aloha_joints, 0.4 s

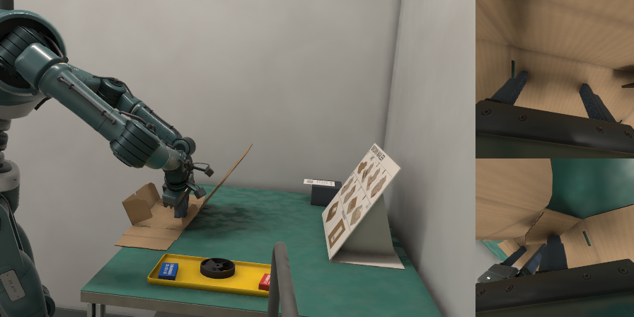R joints 49 35 -81 88 53 -43 107, 491 -76 805, 32 41 -85, -67 -53 -51, 0. L joints 71 0 -116 41 97 -59 9, 536 44 775, 0 0 -100, -58 -81 0, 89. Torso joints 472. Base. Camera -43 -1393 1251, 47 86 -19, 88 -46 6
[1.236, -0.005, -2.032, 0.723, 1.686, -1.022, 0.153, 0.81, 0.847, 0.606, -1.413, 1.545, 0.933, -0.751, 1.866, 0.00, 0.472, 0.000, 0.000, 0.000]

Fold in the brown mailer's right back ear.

[1.217, -0.016, -2.034, 0.693, 1.685, -1.013, 0.140, 0.81, 0.865, 0.578, -1.418, 1.482, 1.006, -0.752, 1.793, 0.00, 0.472, 0.000, 0.000, 0.000]
